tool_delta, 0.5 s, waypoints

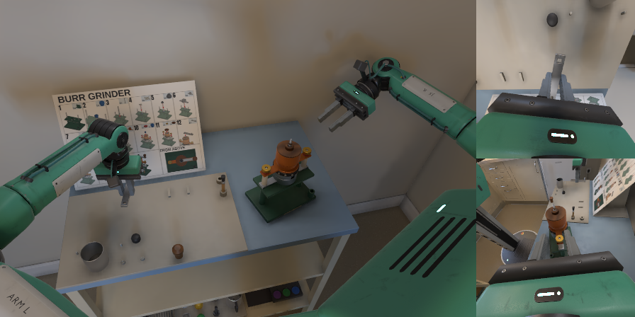R 265 579 718, -75 48 -45, -52 -1 86, 36. L -294 737 590, 0 100 1, -100 0 -4, 17. Base. Camera 841, 2 71 70, 100 -3 0

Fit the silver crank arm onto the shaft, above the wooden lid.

R499500500500500500500 L478318424500500546483 B500500500
